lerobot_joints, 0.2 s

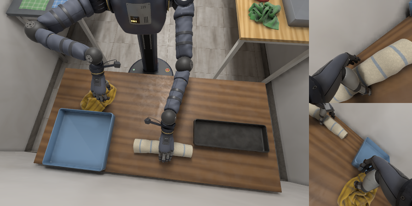R joints 93 49 -94 120 -122 80 -102, 517 -166 142, -5 0 -100, 100 -6 -5, 36, tips 15 21 125, 21 72 125, 4 73 125, -12 73 122, -27 75 109. L joints 57 6 -31 46 16 -49 18, 797 141 30, 21 -2 -98, -98 7 -21, 96, tips 15 9 123, 21 -104 125, 4 -103 125, -12 -104 122, -28 -102 103. Torso joints 692. Base. Camera 815 125 877, -32 -4 -95, -4 100 -3
{"right_j1.pos": 93.0, "right_j2.pos": 48.9, "right_j3.pos": -93.6, "right_j4.pos": 119.9, "right_j5.pos": -122.1, "right_j6.pos": 79.7, "right_j7.pos": -101.7, "right_grip.pos": 38, "right_thumb_x.pos": 15.0, "right_thumb_y.pos": 21.4, "right_thumb_z.pos": 124.5, "right_index_x.pos": 20.9, "right_index_y.pos": 72.4, "right_index_z.pos": 125.3, "right_middle_x.pos": 3.9, "right_middle_y.pos": 72.6, "right_middle_z.pos": 125.4, "right_ring_x.pos": -12.1, "right_ring_y.pos": 72.5, "right_ring_z.pos": 122.0, "right_little_x.pos": -27.2, "right_little_y.pos": 75.1, "right_little_z.pos": 109.3, "left_j1.pos": 57.3, "left_j2.pos": 6.1, "left_j3.pos": -31.4, "left_j4.pos": 45.6, "left_j5.pos": 16.0, "left_j6.pos": -49.0, "left_j7.pos": 17.9, "left_grip.pos": 100, "left_thumb_x.pos": 15.3, "left_thumb_y.pos": 9.4, "left_thumb_z.pos": 123.5, "left_index_x.pos": 20.6, "left_index_y.pos": -103.5, "left_index_z.pos": 124.8, "left_middle_x.pos": 4.5, "left_middle_y.pos": -103.3, "left_middle_z.pos": 125.1, "left_ring_x.pos": -12.4, "left_ring_y.pos": -103.7, "left_ring_z.pos": 121.9, "left_little_x.pos": -27.8, "left_little_y.pos": -102.3, "left_little_z.pos": 103.2, "t1.pos": 692.4, "forward.pos": 0.0, "left.pos": 0.0, "turn_left.pos": 0.0}

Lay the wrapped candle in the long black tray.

{"right_j1.pos": 93.0, "right_j2.pos": 48.9, "right_j3.pos": -93.6, "right_j4.pos": 119.8, "right_j5.pos": -122.1, "right_j6.pos": 79.7, "right_j7.pos": -101.7, "right_grip.pos": 38, "right_thumb_x.pos": 15.2, "right_thumb_y.pos": 21.7, "right_thumb_z.pos": 124.5, "right_index_x.pos": 20.9, "right_index_y.pos": 72.6, "right_index_z.pos": 125.2, "right_middle_x.pos": 4.0, "right_middle_y.pos": 71.9, "right_middle_z.pos": 125.4, "right_ring_x.pos": -12.1, "right_ring_y.pos": 72.6, "right_ring_z.pos": 122.0, "right_little_x.pos": -27.1, "right_little_y.pos": 75.3, "right_little_z.pos": 109.3, "left_j1.pos": 57.1, "left_j2.pos": 6.2, "left_j3.pos": -31.5, "left_j4.pos": 45.9, "left_j5.pos": 15.9, "left_j6.pos": -48.9, "left_j7.pos": 18.0, "left_grip.pos": 100, "left_thumb_x.pos": 15.2, "left_thumb_y.pos": 9.5, "left_thumb_z.pos": 123.4, "left_index_x.pos": 20.7, "left_index_y.pos": -103.5, "left_index_z.pos": 124.9, "left_middle_x.pos": 4.4, "left_middle_y.pos": -103.1, "left_middle_z.pos": 125.1, "left_ring_x.pos": -12.4, "left_ring_y.pos": -103.9, "left_ring_z.pos": 122.0, "left_little_x.pos": -27.8, "left_little_y.pos": -102.3, "left_little_z.pos": 103.2, "t1.pos": 692.4, "forward.pos": 0.1, "left.pos": 0.0, "turn_left.pos": 0.0}
